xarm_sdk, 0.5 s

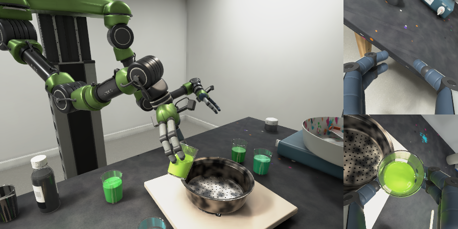R 797 43 172, 68 -15 -72, 40 -74 53, 46, tips 0 -31 145, 12 34 146, -12 31 146. L 383 644 78, 78 15 -61, 41 -86 32, 42, tips 0 30 146, 12 -29 147, -12 -29 147. Camera 1153 -252 436, -76 57 -31, 60 80 -1
right.set_servo_cartesian([796.6, 43.5, 172.2, 143.3, -26.5, 46.6])
right.set_gripper_position(313)
right.move_thumb(0.0, -30.9, 144.7)
right.move_index(11.5, 33.7, 146.5)
right.move_middle(-11.5, 31.5, 146.4)
left.set_servo_cartesian([382.7, 644.3, 78.4, 152.4, -46.8, 46.4])
left.set_gripper_position(285)
left.move_thumb(0.0, 30.4, 145.7)
left.move_index(11.5, -29.0, 146.6)
left.move_middle(-11.5, -29.0, 146.6)

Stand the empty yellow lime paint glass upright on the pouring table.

right.set_servo_cartesian([822.8, 93.9, 177.7, 128.5, -12.0, 62.6])
right.set_gripper_position(212)
right.move_thumb(0.0, -4.5, 135.4)
right.move_index(11.5, 9.8, 140.5)
right.move_middle(-11.5, 7.7, 139.5)
left.set_servo_cartesian([382.5, 644.3, 78.5, 152.3, -46.8, 46.4])
left.set_gripper_position(289)
left.move_thumb(0.0, 30.1, 145.1)
left.move_index(11.5, -28.6, 146.9)
left.move_middle(-11.5, -28.6, 146.9)
